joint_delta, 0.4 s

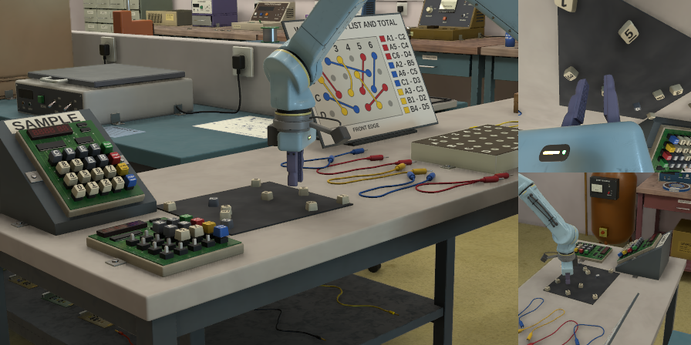R joints 52 45 -20 97 9 48 -34, 289 -492 906, 0 0 -100, 88 48 0, 24. Torso joints 542. Camera 1334 548 1259, -66 -71 -23, -73 68 -2

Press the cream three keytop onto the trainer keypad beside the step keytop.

R588501560502452477315500
